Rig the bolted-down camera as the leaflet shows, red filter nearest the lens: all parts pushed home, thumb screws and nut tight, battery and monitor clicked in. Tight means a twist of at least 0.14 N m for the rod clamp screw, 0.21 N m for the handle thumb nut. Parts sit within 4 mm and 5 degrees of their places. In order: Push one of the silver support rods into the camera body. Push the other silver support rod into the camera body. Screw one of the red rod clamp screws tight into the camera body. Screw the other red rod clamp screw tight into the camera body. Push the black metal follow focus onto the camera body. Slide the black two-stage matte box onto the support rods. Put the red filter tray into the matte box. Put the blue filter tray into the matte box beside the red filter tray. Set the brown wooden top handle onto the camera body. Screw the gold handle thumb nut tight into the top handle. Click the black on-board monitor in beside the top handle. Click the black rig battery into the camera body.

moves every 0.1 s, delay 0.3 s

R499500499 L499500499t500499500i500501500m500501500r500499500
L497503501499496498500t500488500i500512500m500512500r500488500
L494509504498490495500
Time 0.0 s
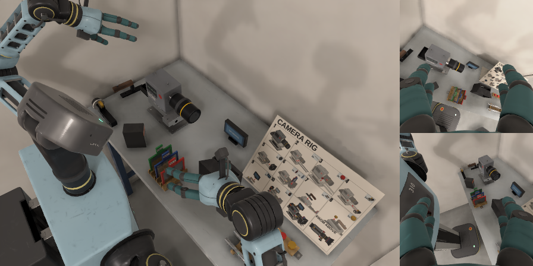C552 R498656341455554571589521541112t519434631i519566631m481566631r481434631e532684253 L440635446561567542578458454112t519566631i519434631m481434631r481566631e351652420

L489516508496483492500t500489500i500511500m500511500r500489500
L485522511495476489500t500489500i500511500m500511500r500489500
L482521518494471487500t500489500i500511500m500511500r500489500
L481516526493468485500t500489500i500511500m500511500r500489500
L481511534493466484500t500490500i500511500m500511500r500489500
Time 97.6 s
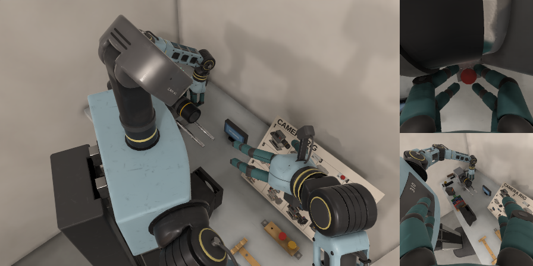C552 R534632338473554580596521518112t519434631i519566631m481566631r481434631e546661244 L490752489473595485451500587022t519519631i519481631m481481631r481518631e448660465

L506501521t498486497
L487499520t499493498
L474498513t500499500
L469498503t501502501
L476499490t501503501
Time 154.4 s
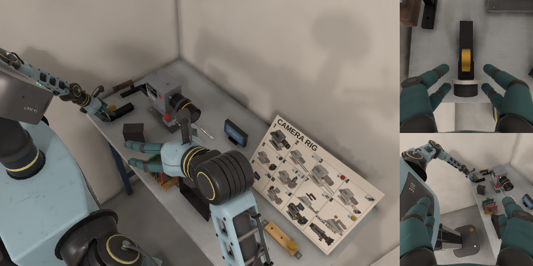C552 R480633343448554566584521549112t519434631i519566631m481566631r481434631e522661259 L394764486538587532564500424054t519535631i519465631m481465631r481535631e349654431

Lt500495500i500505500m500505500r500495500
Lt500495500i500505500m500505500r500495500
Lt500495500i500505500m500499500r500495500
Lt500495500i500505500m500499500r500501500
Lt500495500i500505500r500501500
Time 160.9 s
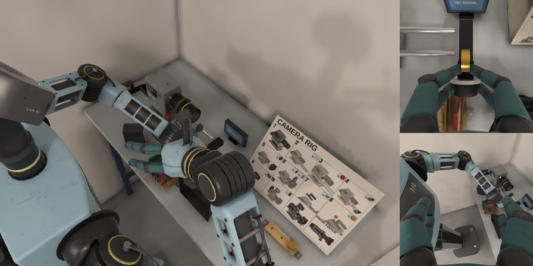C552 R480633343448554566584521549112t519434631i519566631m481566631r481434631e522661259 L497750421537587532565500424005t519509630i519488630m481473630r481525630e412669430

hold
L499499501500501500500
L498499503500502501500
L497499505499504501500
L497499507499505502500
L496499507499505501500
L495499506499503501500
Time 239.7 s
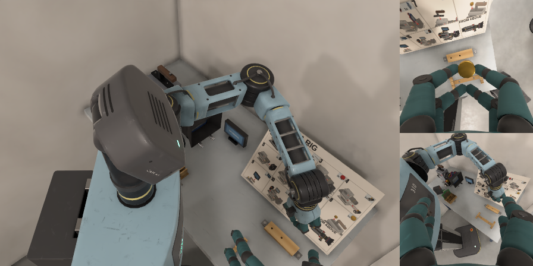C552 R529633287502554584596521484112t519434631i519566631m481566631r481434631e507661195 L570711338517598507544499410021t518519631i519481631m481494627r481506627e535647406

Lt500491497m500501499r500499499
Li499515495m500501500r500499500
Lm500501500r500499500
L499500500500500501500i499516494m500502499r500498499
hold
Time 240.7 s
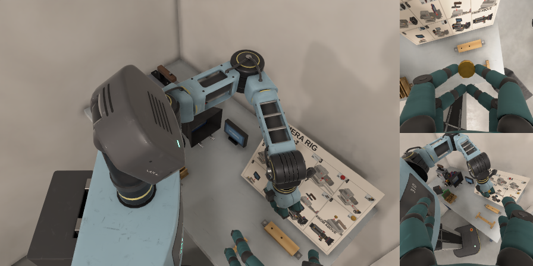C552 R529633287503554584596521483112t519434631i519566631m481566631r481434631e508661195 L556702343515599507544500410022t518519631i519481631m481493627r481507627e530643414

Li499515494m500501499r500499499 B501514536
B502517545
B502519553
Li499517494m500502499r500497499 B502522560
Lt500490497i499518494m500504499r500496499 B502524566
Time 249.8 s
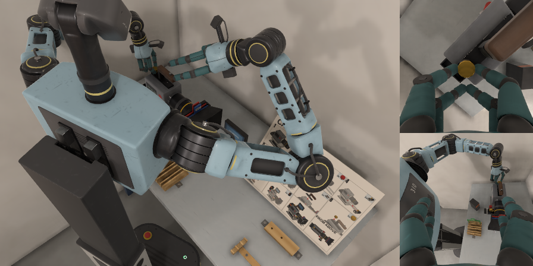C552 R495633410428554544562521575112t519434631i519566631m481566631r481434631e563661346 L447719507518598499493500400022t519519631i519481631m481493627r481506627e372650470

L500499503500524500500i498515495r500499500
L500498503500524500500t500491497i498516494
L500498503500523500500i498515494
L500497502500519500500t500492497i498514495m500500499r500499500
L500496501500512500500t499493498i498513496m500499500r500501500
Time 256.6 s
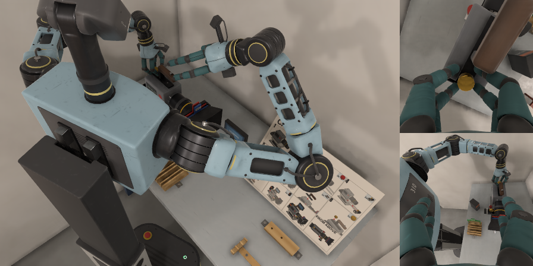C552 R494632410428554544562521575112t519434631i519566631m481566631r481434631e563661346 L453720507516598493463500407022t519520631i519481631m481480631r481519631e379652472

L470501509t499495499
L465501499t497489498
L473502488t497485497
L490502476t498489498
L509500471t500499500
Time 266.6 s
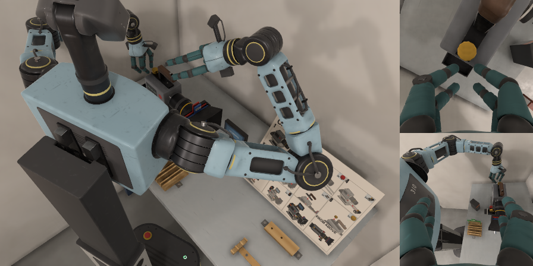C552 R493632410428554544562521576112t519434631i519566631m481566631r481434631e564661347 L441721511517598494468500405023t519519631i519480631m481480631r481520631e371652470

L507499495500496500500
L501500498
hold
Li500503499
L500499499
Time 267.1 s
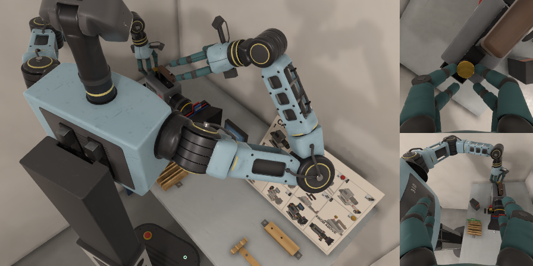C552 R495633410428554544562521575112t519434631i519566631m481566631r481434631e564661346 L447720507517599497483500401025t518520631i519478632m481480631r481520631e372652470

Li500504499
hold
Li500502500m500503500r500496500
Li500501500m500505500r500494500
hold
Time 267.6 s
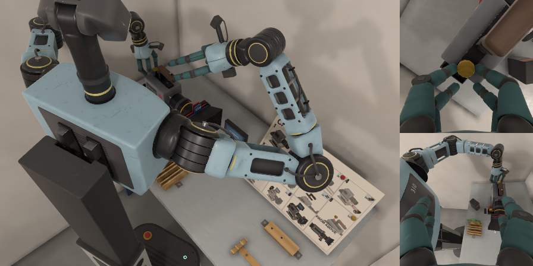C552 R494633410428554544562521575112t519434631i519566631m481566631r481434631e564661346 L447721508517598497483500401025t518520631i519479631m481480631r481520631e373652470

Lm500505500r500495500
Lt500495499i500507498m500505498r500495498
Lt500484494i500525490m500521490r500479489
Lt500474487i500539478m500533478r500466477
Lt500471484i500543472m500534475r500466474
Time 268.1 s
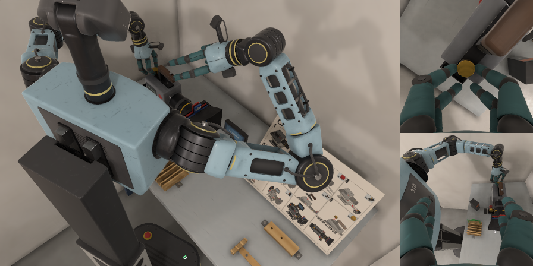C552 R494633410428554544562521575112t519434631i519566631m481566631r481434631e564661346 L447720508517598497483500401025t518520631i519479632m481486631r481514631e373652470

Lt500471484i500543471r500470477
L500499500500506500500m500529478
L500499502500513500500
L501499503500520500500
L501499503500523500500
L501499503500524500500
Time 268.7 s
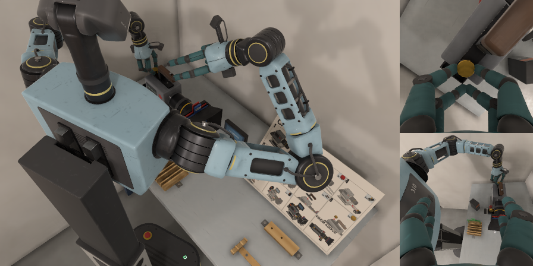C552 R494632410428554544562521575112t519434631i519566631m481566631r481434631e564661346 L447721508517598497482500402020t518517630i519481631m481495627r481504627e373652470

L502499503500524500500
L501499502500518500500
L501499500500511500500
hold
hold
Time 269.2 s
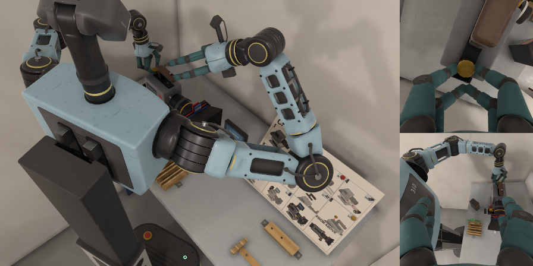C552 R494632410428554544562521575112t519434631i519566631m481566631r481434631e564661346 L447721509515599492453500412020t520517630i519481631m481495627r481504627e376653471

hold
Lt499475488i500538478m500526482r500474482
Lt499489496i500518494m500512494r500488494
Lt500501500i500499500m500499500r500501500
Lt500503500i500497500m500497500r500503500
Lt500504500i500495500m500496500r500504500
L499499499t499509500i500492500m500486502r500514502
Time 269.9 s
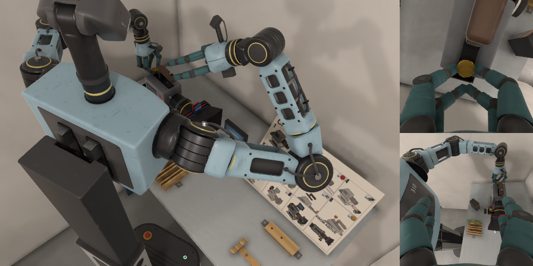C552 R494632410428554544562521575112t519434631i519566631m481566631r481434631e564661346 L447721510514599491446500416020t520518630i519481631m481494627r481505627e378653472

Li500492500m500485503r500516503
Lt499504500i500497500m500486503r500515503
Lm500491502r500510502
Lr500506501
Lm500497501
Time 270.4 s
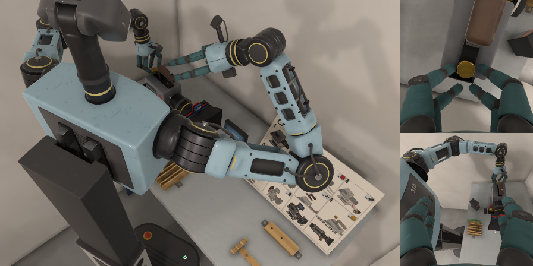C552 R494633410428554544562521575112t519434631i519566631m481566631r481434631e564661346 L448721509514599490445500416037t519527631i519473631m481484629r481516629e378653472

Li500501500m500498500
hold
hold
L499485499e500492501
L498470500e496486500
L497459501
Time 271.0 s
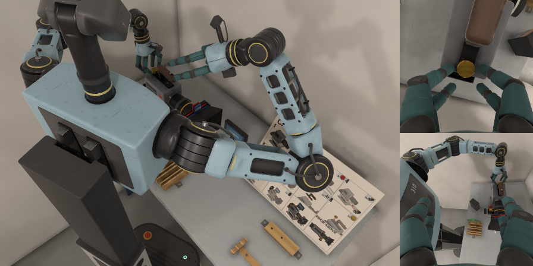C552 R494633410428554544562521575112t519434631i519566631m481566631r481434631e564661346 L448720509514599490445500417038t519527631i519473631m481474631r481526631e378653472

L496459501
L496470500
hold
hold
hold
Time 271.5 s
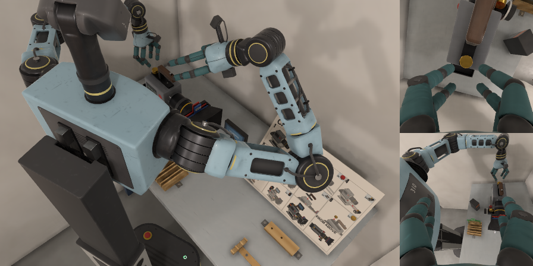C552 R494632410428554544562521575112t519434631i519566631m481566631r481434631e563661346 L447708510514599491445500417037t519527631i519473631m481474631r481526631e376648472

L500499499
hold
R502507501499500499500t500512500i500488500m500488500r500512500
R508519506498500496500
R516536514497501493500t500511500i500489500m500489500r500511500
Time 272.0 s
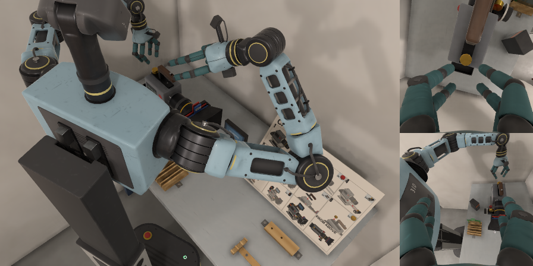C552 R494633410428554544562521575112t519434631i519566631m481566631r481434631e563661346 L447706510514599490445500417037t519527631i519473631m481474631r481526631e376647472

R524551520495501490500t500510499i500490499m500490499r500510499
R529563524494502488500t500511500i500490500m500490500r500511500
R532570526493502487500t500511500i500489500m500489500r500511500
R534573528493502486500t500512500i500489500m500489500r500511500
R534575528492502485500t500512500i500489500m500489500r500511500
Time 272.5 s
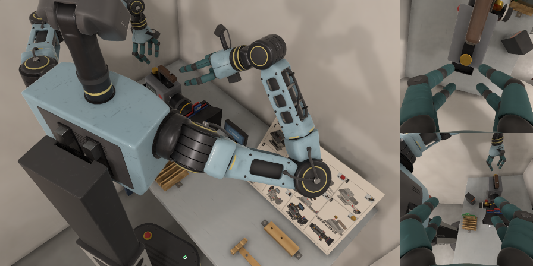C552 R499642415432559543564520575089t519448631i519553631m481553631r481447631e562664343 L447706510514599490445500417037t519527631i519473631m481474631r481526631e376647472

R534575528492502484500t500511500i500489500m500489500r500511500
R534575528492503484500t500505500i500489500m500489500r500511500
R534575529493503484500t500505500i500495500m500495500r500505500
R534575529493503484500i500495500m500495500r500505500
R534575529493502484500t500505499i500494499m500494499r500506499
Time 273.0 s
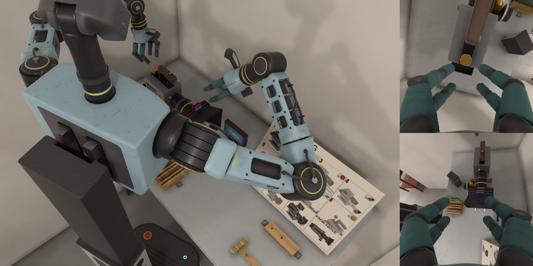C552 R513673427444575536568516571056t519466631i519538631m481538631r481463631e560669342 L447706510514599490445500417037t519527631i519473631m481474631r481526631e376647472

R534574529493502485500t500511497i500484496m500484496r500516496
R534574529493502485500t500501500i500499500m500499500r500501500
R534575529493502484500t500497501
R532574528493502484500
R528574527494502486500
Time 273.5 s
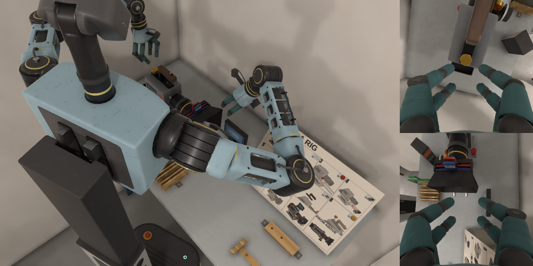C552 R530708441463589528573509568032t519476630i519524630m481524630r481476630e557676350 L447706510514599490445500417037t519527631i519473631m481474631r481526631e376647472

R519568523496502489500i500501500m500501500
R508560517498501492500
R501543511
R498524505
hold
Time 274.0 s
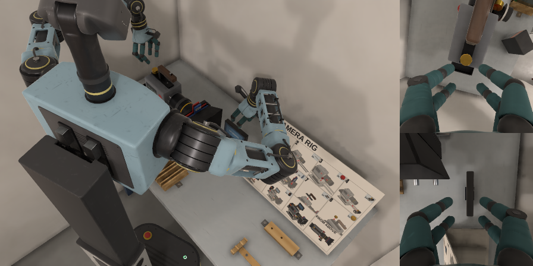C552 R542738452480596519575503566042t519471631i519529631m481529631r481471631e551683363 L447706510514599490445500417037t519527631i519473631m481474631r481526631e376647472

hold
R500500499
hold
hold
hold
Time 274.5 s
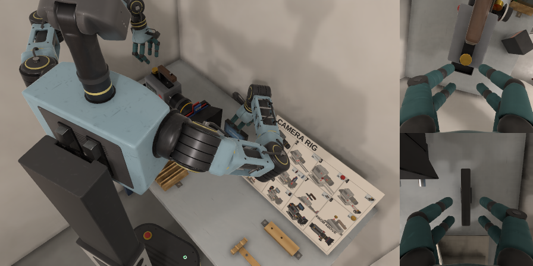C552 R541747454483597519575500566042t519471631i519529631m481529631r481471631e547686367 L447706510514599490445500417037t519527631i519473631m481474631r481526631e375647472

hold
hold
R500499498
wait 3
R496511501
R492523503500501500500
R491531505
R492532505
R494527504
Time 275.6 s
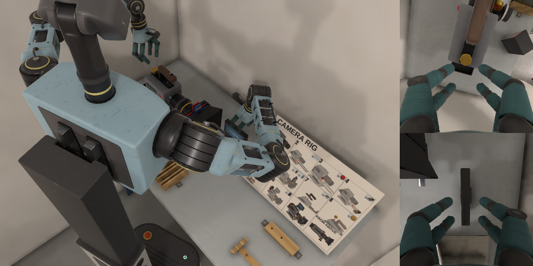C552 R542748454483597520575500566042t519471631i519529631m481529631r481471631e547686367 L447706510514599490445500417037t519527631i519473631m481474631r481526631e376647472

R495520503
R497512501
hold
hold
hold
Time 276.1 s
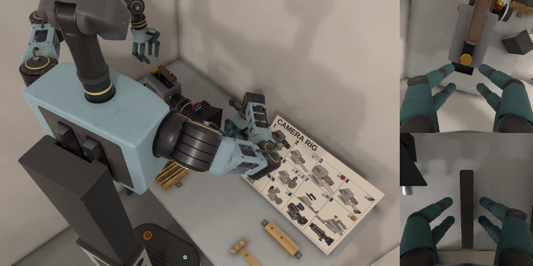C552 R538760457483597519576501565042t519471631i519529631m481529631r481471631e542690371 L447706510514599490445500417037t519527631i519473631m481474631r481526631e376647472

hold
Rt500512500i500488500m500488500r500512500
hold
Rt500513500i500488500m500488500r500513500
Rt500509500i500491500m500491500r500509500
Rt500508497i500488496m500488496r500512496
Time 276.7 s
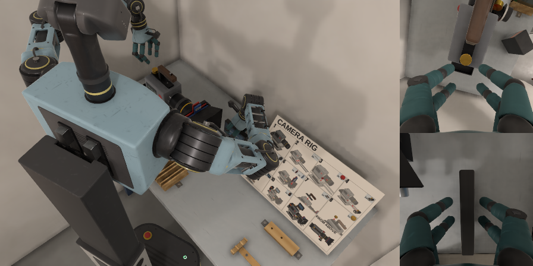C552 R538761457483597520576500565042t519471631i519529631m481529631r481471631e541690371 L447706510514599490445500417037t519527631i519473631m481474631r481526631e376647472

Rt500516492i500474487m500475487r500525487
Rt500525485i500461474m500462474r500537474
Rt500526484i500460472m500461472r500539472
Rr500538473
hold
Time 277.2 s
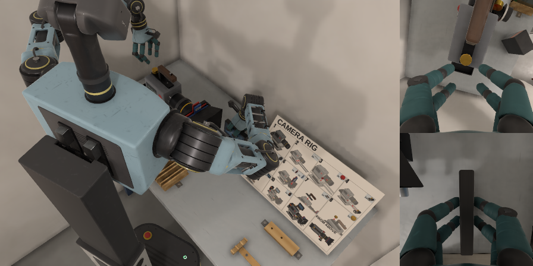C552 R538762457483597520576500565015t519485631i519516631m481516631r481485631e541690371 L447706510514599490445500417037t519527631i519473631m481474631r481526631e376647472

Rt500525486
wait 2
R500488499
R500475499
R500457499
R499443499e516484497
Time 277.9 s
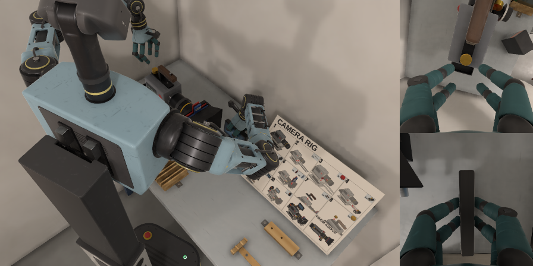C552 R538762457483597520576500565013t519486629i519515631m481515631r481486630e541690371 L447706510514599490445500417037t519527631i519473631m481474631r481526631e376647472

R499429499
R500420499
R500414498
R499412498
R499411499
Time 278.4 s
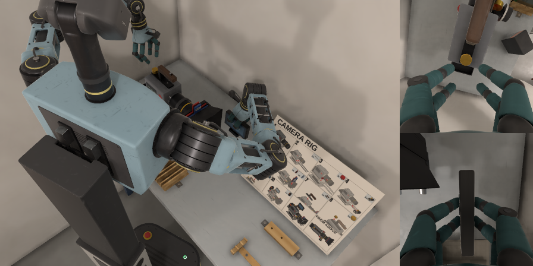C552 R538747457484597520576499565013t519486629i519515631m481515631r481486630e547686369 L447706510514599490445499417037t519527631i519473631m481474631r481526631e376647472

R500411499
R499411499e509467522
R496413499e511457522
R482420504e510449524
R464432509t500524487i500461472m500461472e504450527
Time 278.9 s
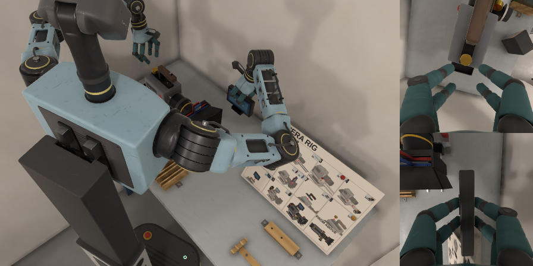C552 R538708457484597520576499565013t519486629i519515631m481515631r481486630e553676372 L447706510514599490445499417037t519527631i519473631m481474631r481526631e376647472

R443454516e491465535
R428475520e479482541
R419490523e470491545
R416497524
R416498524
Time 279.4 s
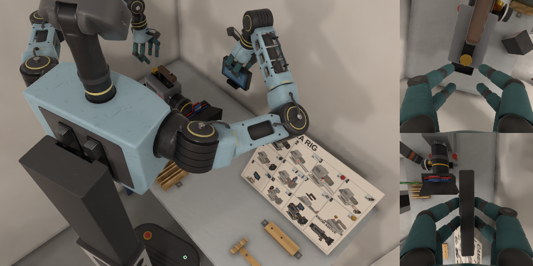C552 R529678460484597520576499565013t519486629i519515631m481515631r481486630e555658382 L447706510514599490445499417037t519527631i519473631m481474631r481526631e376647472

R416499524
R416498524 L500499498
R417500523
R426506521
R439515518
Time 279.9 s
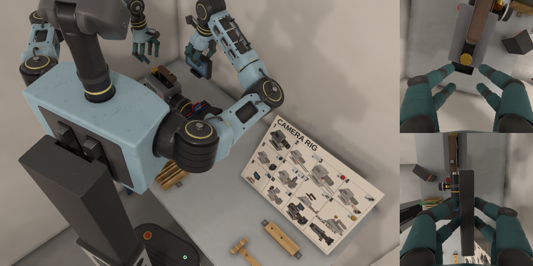C552 R495676471484597519576500565013t519486629i519515631m481515631r481486630e540655401 L446706510514599490445499417037t519527631i519473631m481474631r481526631e375647472

R463523513
R484526507
R497520502501501501500
R502511500
hold
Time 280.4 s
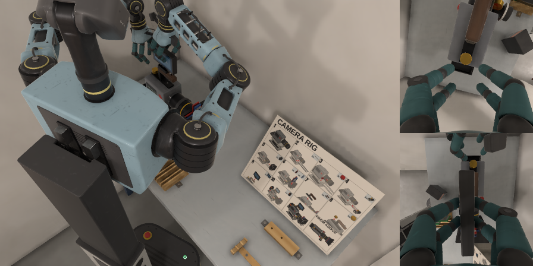C552 R466680480484597519576500565013t519486629i519515631m481515631r481486630e520653412 L446706511514598490445500417037t519527631i519473631m481474631r481526631e376647472

hold
hold
hold
R506501501501500500500
R512502505501499499500e503495500
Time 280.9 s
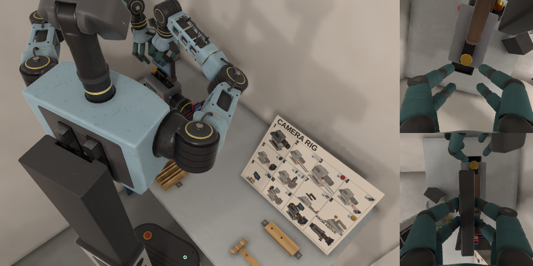C552 R465685481483597519576500565013t519486629i519515631m481515631r481486630e519656412 L447706510514599490445500417037t519527631i519473631m481474631r481526631e376647472

R516504508502499499500
R515504509
R510502506
Rt500523488i500461471
R502499499
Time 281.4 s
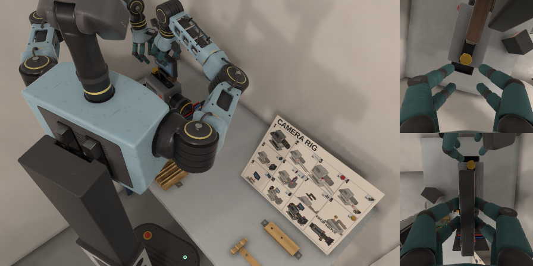C552 R467686482484597520576499565013t519486629i519515631m481515631r481486630e520655412 L446706510514599490445500417037t519527631i519473631m481474631r481526631e376647472

hold
hold
hold
hold
hold
R501499497
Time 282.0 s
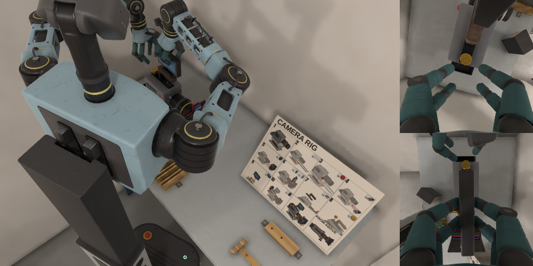C552 R470687485484596521576498565013t519486630i519515630m481515631r481486630e521655412 L446706510514599490445500417037t519527631i519473631m481474631r481526631e376647472

R501499496
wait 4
R500499499
R500501499500500499500
R500503499
R500504498
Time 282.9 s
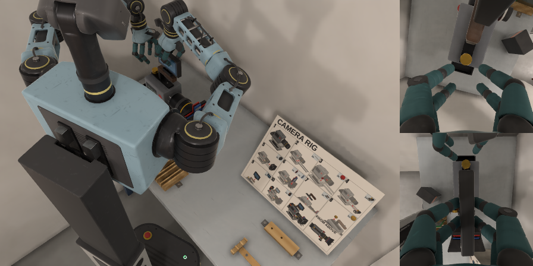C552 R470687484484596521576498565013t519486630i519515630m481515631r481486630e521655412 L446706510514599490445500417037t519527631i519473631m481474631r481526631e376647472

R501505498
R501505498
R501499498
hold
hold
